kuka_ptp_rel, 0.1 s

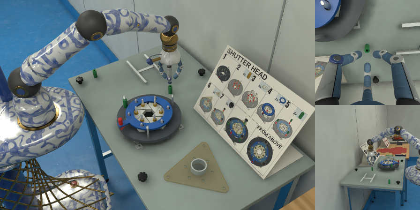R joints 15 49 34 76 -27 64 -47, 617 48 89, 0 0 -100, 36 93 0, 31, tips 0 -24 146, 21 12 146, -20 12 147. Torso joints 534. Base. Camera 278 -1025 994, 18 70 -69, 96 -29 -4

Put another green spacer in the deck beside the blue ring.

GRIP(31.6)
